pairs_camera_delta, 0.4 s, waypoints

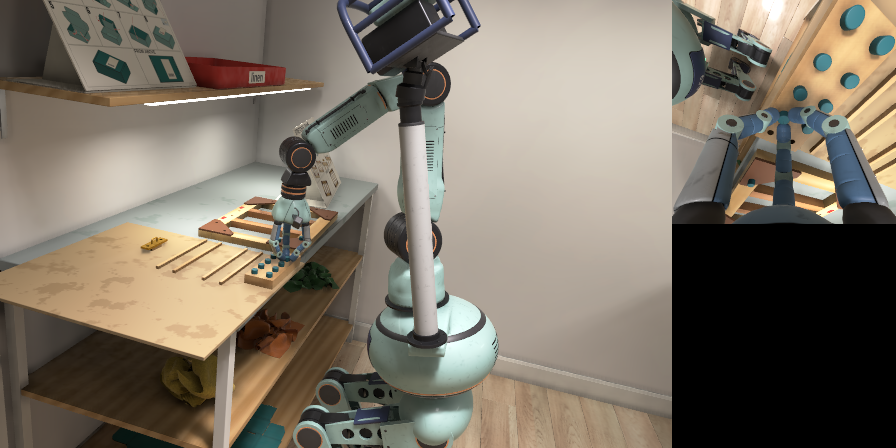R -120 75 1317, -12 94 31, -95 -20 24, 13, tips 0 -15 147, 13 7 147, -12 7 149. Base. Camera 534, 12 -95 -31

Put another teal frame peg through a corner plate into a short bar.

position x=+3 y=-13 z=-6 rotation rx=-0.6 ry=+0.0 rz=-0.4 grip=-12 thumb thumb_x=+0 thumb_y=+4 thumb_z=-2 index index_x=-4 index_y=-2 index_z=-2 middle middle_x=+8 middle_y=-4 middle_z=-4 | base forward=+0 left=+0 turn_left=+0.0
